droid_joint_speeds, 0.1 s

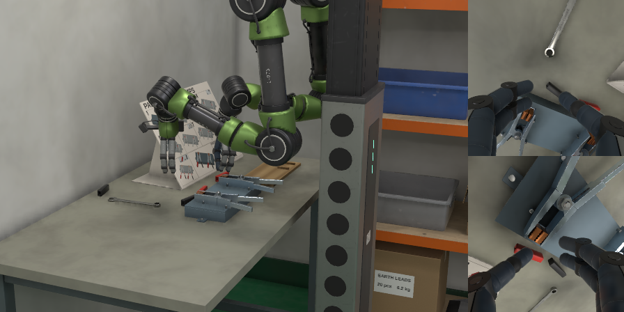R joints -53 -17 126 -30 -103 -87, 280 -1 892, -3 26 -97, -71 68 21, 32, tips 0 -25 145, 12 24 147, -12 24 146. L joints 1 -15 129 38 -97 120, 372 159 928, 0 -1 -100, 34 -94 0, 32, tips 0 25 145, 12 -24 147, -12 -24 147. Torso joints 676. Base. Camera -585 1971 1549, 37 -89 -28, -92 -39 0

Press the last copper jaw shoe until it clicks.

[0.01, -0.18, 0.15, 0.35, -0.30, 1.71, 0.75, 0.000, 0.000, 0.000, 0.000, 0.000, 0.000, 0.000, 0.000, 0.000, 0.03, -0.05, 0.03, 0.00, 0.08, -0.03, 0.74, 0.000, 0.000, 0.000, 0.000, 0.000, 0.000, 0.000, 0.000, 0.000, 0.000, 0.000, 0.000, 0.00]
